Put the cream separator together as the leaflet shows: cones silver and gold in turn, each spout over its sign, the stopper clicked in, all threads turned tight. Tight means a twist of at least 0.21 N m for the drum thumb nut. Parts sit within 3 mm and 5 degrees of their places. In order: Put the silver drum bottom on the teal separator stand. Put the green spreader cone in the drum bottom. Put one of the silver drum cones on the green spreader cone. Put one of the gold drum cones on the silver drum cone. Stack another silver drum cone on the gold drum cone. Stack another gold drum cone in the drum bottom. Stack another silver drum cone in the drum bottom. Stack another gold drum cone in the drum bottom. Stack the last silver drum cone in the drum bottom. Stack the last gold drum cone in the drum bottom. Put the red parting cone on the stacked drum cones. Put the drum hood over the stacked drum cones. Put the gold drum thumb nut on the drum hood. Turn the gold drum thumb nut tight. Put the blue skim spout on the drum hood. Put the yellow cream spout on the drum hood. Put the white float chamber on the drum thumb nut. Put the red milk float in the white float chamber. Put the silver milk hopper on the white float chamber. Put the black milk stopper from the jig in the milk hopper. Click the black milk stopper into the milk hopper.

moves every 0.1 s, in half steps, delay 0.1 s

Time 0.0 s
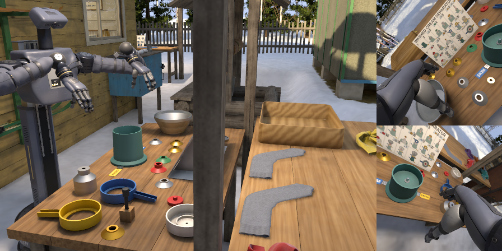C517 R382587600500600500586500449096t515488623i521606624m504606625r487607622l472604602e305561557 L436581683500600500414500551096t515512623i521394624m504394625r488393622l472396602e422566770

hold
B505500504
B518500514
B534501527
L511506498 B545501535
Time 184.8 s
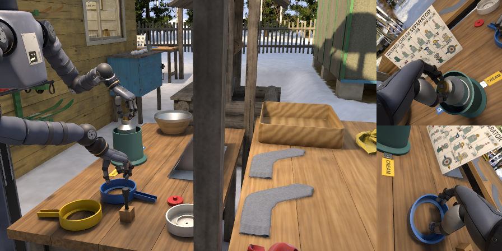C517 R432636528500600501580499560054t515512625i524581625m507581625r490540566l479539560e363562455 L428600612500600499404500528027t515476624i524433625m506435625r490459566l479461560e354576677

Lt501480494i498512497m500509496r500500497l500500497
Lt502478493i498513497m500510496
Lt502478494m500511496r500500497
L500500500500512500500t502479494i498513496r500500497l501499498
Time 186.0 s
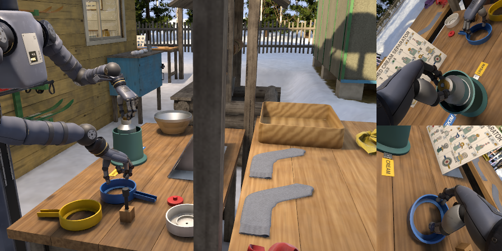C517 R433636528500600501580499560054t515512625i524581625m507581625r490540566l479539560e363562455 L428600613500600500429500571022t522473624i524433626m505439625r490458557l478459552e358566687

L495500497499520502500
hold
L493500495500506500500
Lt496473489m501510495r500499500
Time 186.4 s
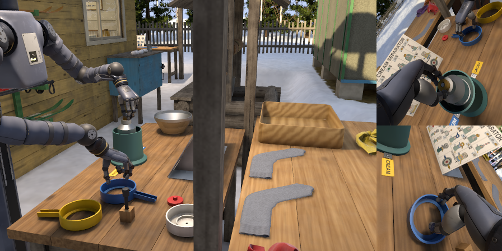C517 R433636528500600501580499560054t515512625i524581625m507581625r490540566l479539560e363562455 L429600613501600500436501576021t518472624i523432626m505439624r490458556l478458551e359565687

hold
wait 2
L498498499500500500500
Lt495473490m500509496
hold
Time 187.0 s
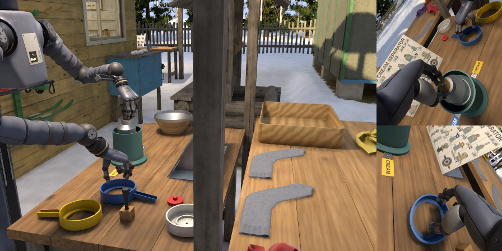C517 R432636528500600501580499560054t515512625i524581625m507581625r490540566l479539560e363562455 L429600613501600500435501576021t517472624i523433626m506439624r490457556l478458551e358565688

hold
L500500500500500500500
hold
hold
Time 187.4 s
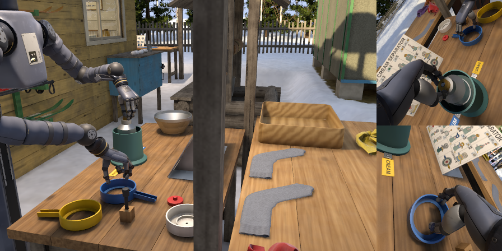C517 R432636528500600501580499560054t515512625i524581625m507581625r490540566l479539560e363562455 L429600613501600500434501576021t517472624i523433626m506439625r490457556l478458551e358565687

hold
Lt495478492i499516495m500507497
Lt498491498i500506499m500503499
Lt500501500i500499500m500499500
Lt500502500i499498500m500498500
Lt500503500i499497500m500496500
